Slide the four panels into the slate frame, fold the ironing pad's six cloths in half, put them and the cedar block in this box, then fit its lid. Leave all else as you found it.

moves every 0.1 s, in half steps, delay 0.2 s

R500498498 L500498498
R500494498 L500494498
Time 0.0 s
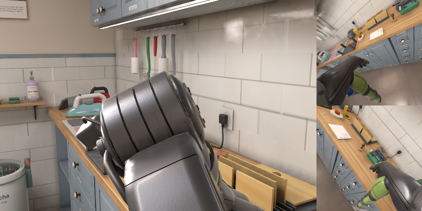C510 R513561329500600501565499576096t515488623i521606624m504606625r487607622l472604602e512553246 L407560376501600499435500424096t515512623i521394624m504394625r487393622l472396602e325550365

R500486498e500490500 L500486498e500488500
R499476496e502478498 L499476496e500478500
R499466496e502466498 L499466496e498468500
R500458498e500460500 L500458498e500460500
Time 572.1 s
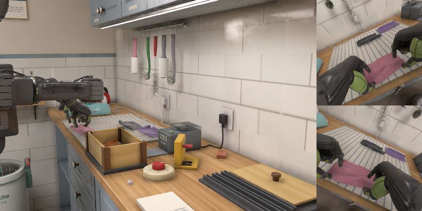C510 R404586617485595525589502546018t515524624i516569626m506544574r490540566l478540559e436535532 L389587641511595472411497455018t515477624i515430625m506456574r490460566l479461560e286532638

R500516498502498500500t499500500i500499500m500500501 L497518494
R501514496500498500500t500500501m500500501 L497514496502502500500
R501506496500498500500i499502500e498518498 L498508498
R499502496
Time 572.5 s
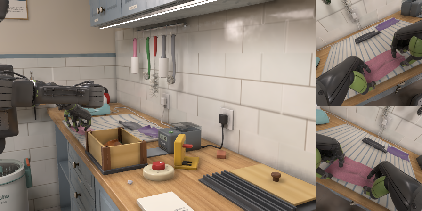C510 R404592617484596525587502548015t515526624i516567626m506544574r490540566l478540559e437539531 L389592641511595472410497456018t515477624i515430625m506456574r490460566l479461560e286533638

hold
R500498498t500500499
hold
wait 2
R499498496 L499498496
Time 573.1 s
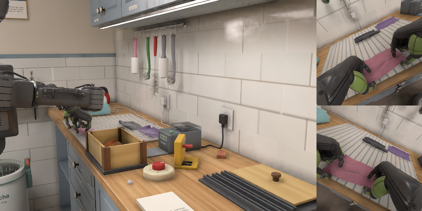C510 R404592616484596525587502549015t515526624i515568625m506544575r490540566l478540559e436541531 L388593641511596472410497456018t515477624i515430625m506456574r490460566l479461560e286533638

R499500496 L499500496
R499502496 L499502496
R500502498 L500502498
R500502498 L499502496
L499502496i499499500
hold
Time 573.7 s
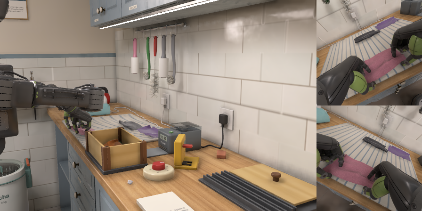C510 R404593616484595525587502549015t515526624i515568625m506544575r490540566l478540559e436542530 L389593641511596473410498456018t515477624i515431625m506456574r490460566l479461560e286533638

Li499498500
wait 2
Li500499500
Rt501505499i501495499m500500499 L497504496t501495499i501504499m500500499r500500499l500500499
Rt500504500i500497500 L495502495t500496500i500503500m500500501r500500501l501500500
Ri500496499 L493502495t500496500i500503500m500500499r500500499l500500499
Rt500502501i500497501 L493502493t500498501i500502501m500500501r500500501l500501500
Rt500502500i500498500 L493502493t500498500i500504500
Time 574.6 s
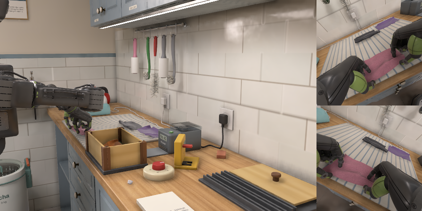C510 R404593617484596525587502549010t515529624i515565625m506544574r490540566l478540559e436542530 L388593641511596473410498456013t515472624i515431625m506456574r490460566l479461559e286533638

Rt500508498i501492498m500500497r500501498l501500498 L493504493t500497500i500505500
Rt500502499i500497499m500500501r500501500l501500500 L493504493t500497500i500506500
Rt501506498i501493498m500500499r500500499l500500499 Li500506499l500499500
Rt500498501i500502501m500500502r500500501l500499501 Lt500497499i500506498m500500499r500500499
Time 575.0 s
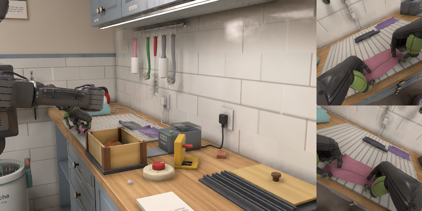C510 R404593616484596525587502549003t515534623i516560624m506544573r490541565l479540559e436542531 L387593641512596473410498456010t515469624i515433626m506457575r490460566l478461560e285532637

Rt500504499i500496499m500500499r500500499l500500499 L495504495t500491498i501512497m500500497r500500497l501499498
Rt500510497i501491497m500500497r500500497l500500497 Lt501486496i502516496
Rt500499501i500501501m500500501r500500501l500500501 Lt501487495i502515495m500500497r500500497l501500497
Rt500502500i500499500m499500500r499500500l501500500 Lt501491497i502509497m500500497r500500497
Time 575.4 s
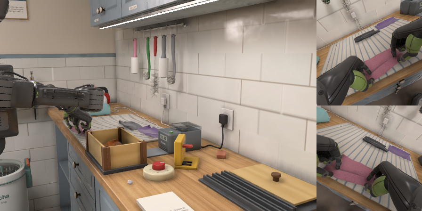C510 R404593616484596525587502549000t516539622i516555623m506544572r490540564l479539558e436542531 L387594640511596473410498456000t516461622i516444623m506456572r490460564l479460558e285532637

Rt501509497i501492497m500500497r500501498l500501498 L499498496500500500500t501493498i501505498m500500497r500500497l500500498
Rt501508498i501493498m500500497r500500497l501500497 Lt500496499i500503499m500500497r500500497l500500498
Rt500503500i500498500m500500497r500500497l501500498 Lt500498500i500501500m500500497r500500497l500499498
Rt500502500i500499500m500500497r500500497l501501498 Lt500499500i500501500m500500497l500499498
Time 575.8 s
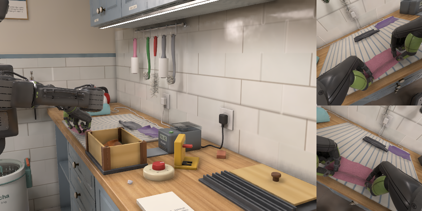C510 R404593616484596525587502549000t516540622i517555623m506544570r490541562l479540556e436542531 L387594640511595472410498456000t516460622i517445623m507456568r490460561l479460555e285532637

Rt500501500m500500497l500500498 Lt500501501i500499501m500500497r500499498l500499498
R499498496t500499500i500501500m500500497r500501498l500501498 L500500498t500502501i500498501m500499499r500498499
R499500496501500496500t500498501i500502501m500500499r500501500l500501500 L500502498501500496500t499503501i499498501m500500501r500499501l500500501
R499502496503500495500m500500502r500501501l500500501 Li499498501m500500503r500500503l500501502
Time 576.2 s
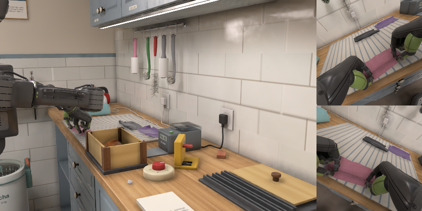C510 R404593616484596525587502549000t516539623i516555624m506544566r490541559l479540554e436542530 L387594640511595472410498456000t516461623i517444624m507456565r490459558l478459553e285532637

Rt499498501i499503501m500500503r500500502l500499502 L497504496502500498500i499498501m500501504l501501503
R500504498l500500502 L499504496m500500502l500500502
Rt499497501m500500502r500500502l501499502 Lt500503501i500497501m500500502r500500502l500500502
Rt500499500m500500506r500499505l501499504 Lt500501501i500499500m499500505r500501505l500501504
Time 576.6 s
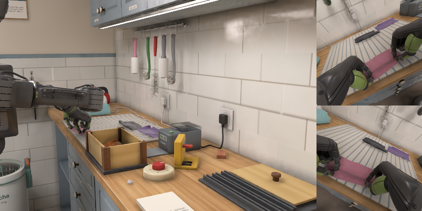C510 R404593616486595526587499549000t515539623i516556624m506544569r490541561l478540556e436542531 L387594640514595473410501456000t515461623i516444625m507456569r490459561l479460556e284532637

Rt501506498i501495499m500500503r500499503l500499502 Lt500495499i501506498m500500503r500501503l501501502
Rt501512496i502489496m500500498r500500498l500500499 Lt501489496i502512495m500500498r499499498l500500498
Rt501514495i502488495m500500497 L500502498t501487495i502513495r500500497l501500497
Rm500500497l501501497 Li502512495m500500497r500500497l501499498
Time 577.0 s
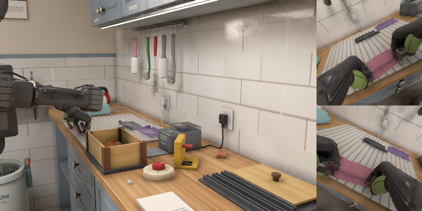C510 R404593616486595526587499549000t516540623i517555624m506544572r490540564l479539558e436542531 L387594640513595473410500456000t516460623i517446624m506456571r490460564l479461557e284532637

Rm500500497r500500497 Lm500500497r500500497l501499498
Rm500500497l500501498 Lm500500497l500500498
Rm500500497r499500497l500500498 L500504498m500500497r500500497l500500498
Rm500500497l500500498 Lm500500497r500499497l500500498
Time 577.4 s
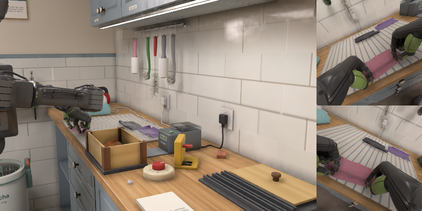C510 R404593616486595526587499549000t516541623i516555624m507544567r491541560l479540554e436542531 L387594640513595473410500456000t516460623i517446624m507456567r490459560l479460554e284532637

Rm500500497r500501498l500501498 L500502498m500500497l500499498
R500504498 Lm500499498
Rm500501498r500501499l500501499 Lr499499499l500499499
Rr500501499l500501499 Lm500499499l500499499
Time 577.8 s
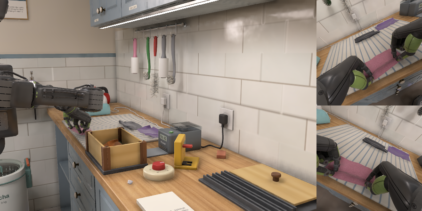C510 R404593616486595526587499549000t516541623i516555624m507545563r490542556l478542551e436542531 L387594640513595473410500456000t516460623i517446624m507455563r490458556l478458551e284532637

Lr500499499
Rr499501499 Lr500499499
hold
R500502498 L502500498
R500498498 L502496498
R500494498 L502492498
R499488496 L502486498
R499482496 L502480498
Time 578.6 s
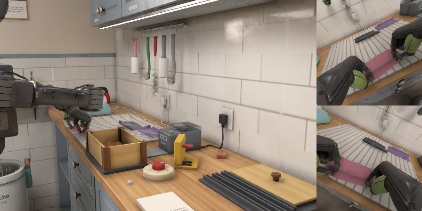C510 R404593617486595526587500549000t516541623i516555624m507545563r489543556l478542551e436542531 L387593640513595473410500456000t516460623i517446624m507455563r490457556l478458551e284532637

R501480496 L502478498
R499480496 L502480498500500502500
R499480496 L502482498
R500484498 L502484498
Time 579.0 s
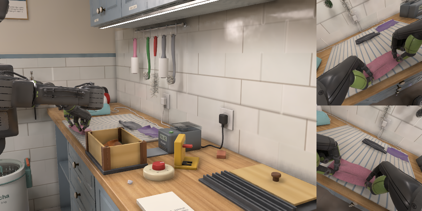C510 R404590616486595526587500549000t516541623i516555624m507545563r489543556l478542551e437540531 L387590640513596473410500456000t516460623i517446624m507455563r490457556l478458551e284532637

R500488498 L502486498
R500490498 L502490498
R499492496 L501492496
hold
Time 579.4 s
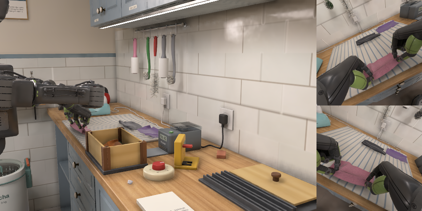C510 R404587616486595526587500549000t516541623i516555624m507545563r489543556l478542551e437538531 L388587641512596473410499456000t516460623i517446624m507455563r490457556l478458551e284531637

hold
hold
R500498498
hold
R498498498 L498498498
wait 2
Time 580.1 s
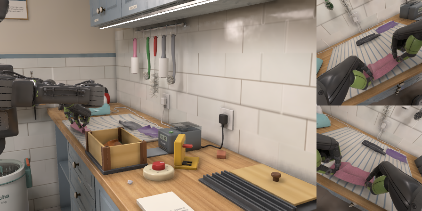C510 R404587616486595526587500549000t516541623i516555624m507545563r489543556l478542551e437538531 L388587641512596473410499456000t516460623i517446624m507455563r490457556l478458551e284531637

L499498496
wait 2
R502494498 L502494498
R504488499 L504488499
R506480499500502500500 L508480501
R506474499 L511474502500498500500
